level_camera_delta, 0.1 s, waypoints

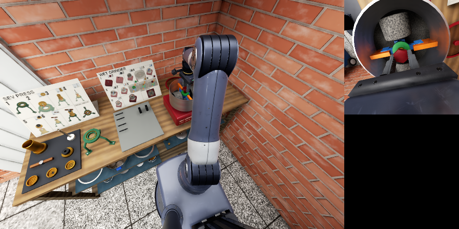R 93 522 588, 0 100 -1, -50 1 87, 33. Base. Camera 757, 0 81 58, 100 0 0

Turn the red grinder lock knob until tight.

R498500502501530500467 B500500500
